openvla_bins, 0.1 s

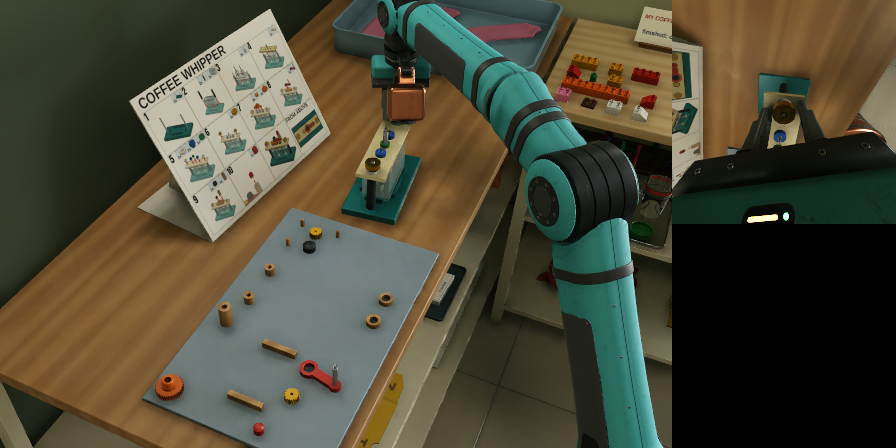R 125 -226 1532, -1 74 67, 100 -1 2, 37. Camera 980, 1 -75 -67

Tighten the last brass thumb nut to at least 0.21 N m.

128 128 128 128 128 128 52
